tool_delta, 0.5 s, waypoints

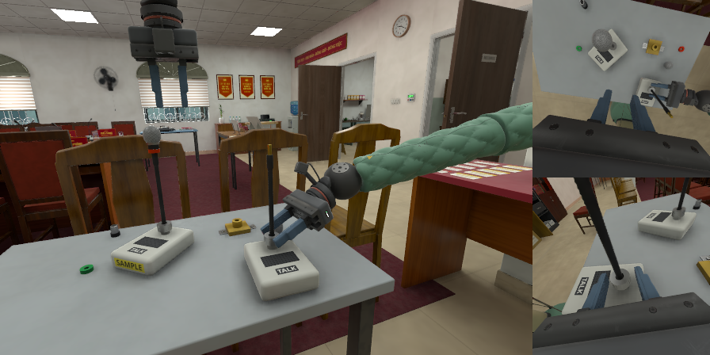R 7 249 489, -80 43 -42, -46 -1 89, 46. L -179 -27 505, 0 100 0, 96 0 28, 34. Camera 316, -1 25 97, 100 3 0

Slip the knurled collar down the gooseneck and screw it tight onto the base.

R501499502573501467494 L500500500500500500500
